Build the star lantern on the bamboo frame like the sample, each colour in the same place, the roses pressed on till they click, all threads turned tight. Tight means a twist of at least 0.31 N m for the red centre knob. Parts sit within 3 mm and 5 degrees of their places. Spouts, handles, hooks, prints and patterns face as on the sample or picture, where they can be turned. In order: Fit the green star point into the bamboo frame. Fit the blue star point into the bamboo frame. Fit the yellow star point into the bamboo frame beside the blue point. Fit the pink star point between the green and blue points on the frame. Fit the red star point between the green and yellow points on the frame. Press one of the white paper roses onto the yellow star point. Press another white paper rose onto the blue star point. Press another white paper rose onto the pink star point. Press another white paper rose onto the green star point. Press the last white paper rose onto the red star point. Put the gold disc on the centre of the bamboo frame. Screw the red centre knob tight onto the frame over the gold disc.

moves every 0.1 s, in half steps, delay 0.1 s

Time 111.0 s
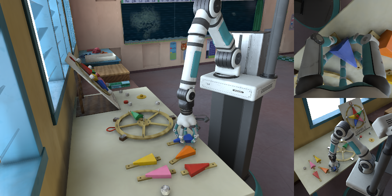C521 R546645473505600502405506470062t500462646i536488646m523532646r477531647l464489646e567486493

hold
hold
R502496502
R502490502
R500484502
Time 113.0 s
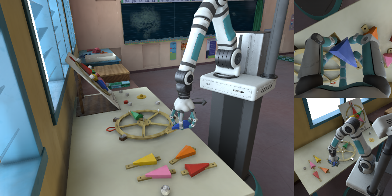C521 R540624475500600499418500443060t500462646i536488646m523531646r478531646l465489646e580474506

R449470531496438518500
R449478533498438518500
R452486536500438518500
R454490538504436517500
R456492540508436517500
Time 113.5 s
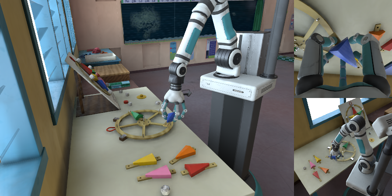C521 R525617483487599492465488407060t500462646i536488646m523531646r478531646l465489646e583470515

R458494540509438515500
R462498540513438509500
R464498543515436508500
R465500545516436504500
R467502545516436500500
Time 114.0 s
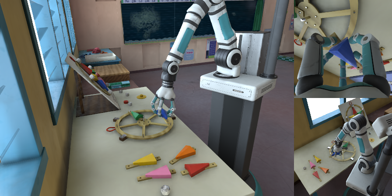C521 R514616494482598493526498404060t500462646i536488646m523531646r478531646l465489646e579471519

R469504547518436496500
R471506547517438496500
R475512550515438493500
R479518552515438491500
R483526547511442491500
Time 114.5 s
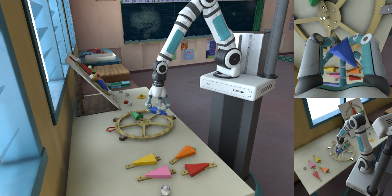C521 R506619508490599499577507437060t500462646i536488646m523531646r478531646l465489646e572474522

R490536539507450493500
R495544526504464496500
R499548512504476498500
R500538504
R502526502500498500500
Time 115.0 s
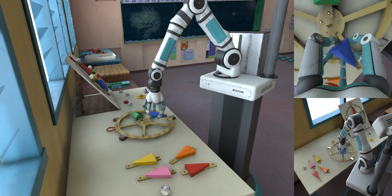C521 R504631515495600502595505469060t500462646i536488646m523531646r478531646l465489646e560481523

R504512502
hold
hold
hold
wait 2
R502498498
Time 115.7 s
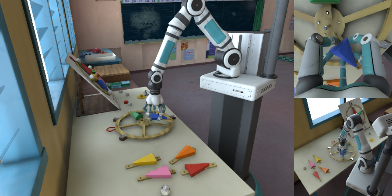C521 R504633515495600502595505469060t500462646i536488646m523531646r478531646l465489646e558483523

hold
hold
hold
R504506504
R503512506
R504508504
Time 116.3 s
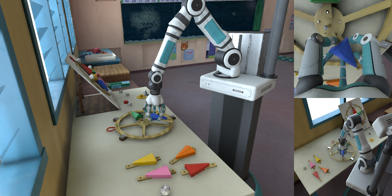C521 R504634515495600502595505469060t500462646i536488646m523531646r478531646l465489646e557483523

hold
hold
hold
R500504502
R500508500
R502508500
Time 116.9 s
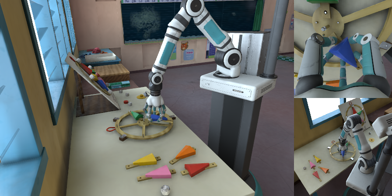C521 R504635515495600502595505469060t500462646i536488646m523531646r478531646l465489646e556484523

R502506502
R500508502
R496510502
R498510502
R502508502
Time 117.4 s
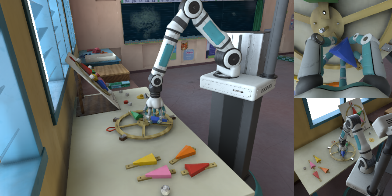C521 R504638515495600502595505469060t500462646i536488646m523531646r478531646l465489646e554486522

R502506500
R502506500
R502504500
R504502500
hold
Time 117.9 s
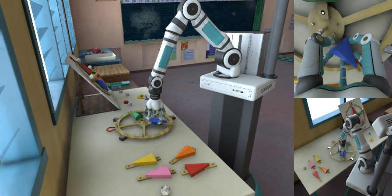C521 R504640515495600502595505469061t500462646i536488646m523531646r478531646l464489646e553487522

hold
hold
R504498500t500496500i504499500m502503500r498503500l496498500
R506496499t500489501i511497501m506509501r493509501l489496501
R508496499t500484500i515495500m509512500r491513500l484494500
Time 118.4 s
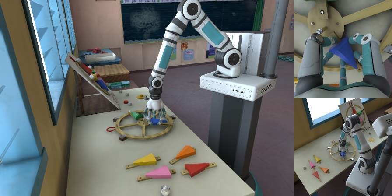C521 R504641515495600502595506469061t500462647i536488646m523532646r477531646l464489646e553487522

R508496499t500487500i513496500m508511500r492511500l487495500
R506494499r495507500
R504484500m502503500
R504470500
R502452500
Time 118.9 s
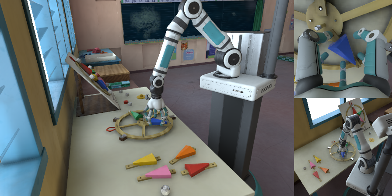C521 R505639515495600502595505469093t500446647i551483646m532544647r468544647l449483646e555485522

R499440492500502502500
R497436468497512506500
R494438439493522509500
R492452415486530517500
R489470403480538522500
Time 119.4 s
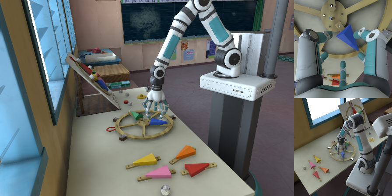C521 R504623507490600500591509460093t500445647i552483646m532544647r468544647l448483646e566477521

R490484401476542520500
R490492401472544515500
R488496398473546509500
R486498398474546501500
R486500396477546494500
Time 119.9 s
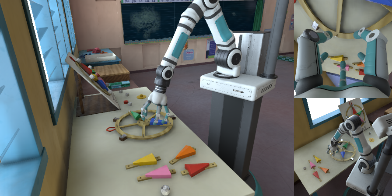C521 R501619479472595487566509425093t500445647i552483646m532544647r468544647l448483646e571476512

R486500396481548488500
R486504396486546481500
R486508398490542475500
R487516406496536476500
R488526416500530480500
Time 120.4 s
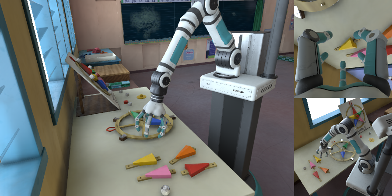C521 R497620449479596484527490404093t500445647i552483646m532544647r468544647l448483646e566484499

R492534439499524486500
R494536461499518492500
R496530480498510496500
R499524494498506498500
R500512500
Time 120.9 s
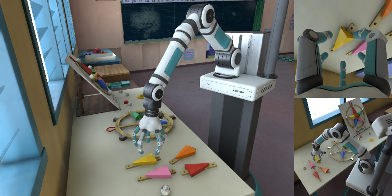C521 R495629434488599488505489401093t500445647i552483646m532544647r468544647l448483646e559497488

hold
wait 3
R500498504
hold
R500498504
hold
